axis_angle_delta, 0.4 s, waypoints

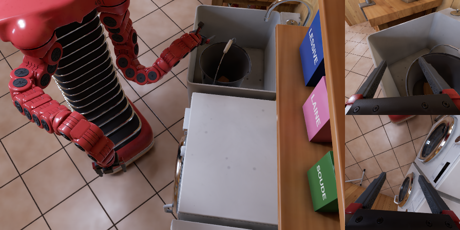R 628 -209 1047, 0 0 -100, 44 90 0, 80. L 244 597 925, -29 79 -54, 94 35 1, 80. Camera 1105 -264 2281, -38 28 -88, 61 79 -1

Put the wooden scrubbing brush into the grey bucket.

right position: 0.0 0.0 0.0
left position: -0.5 -0.2 0.6; rotation: 0.34 0.14 0.93 1.4
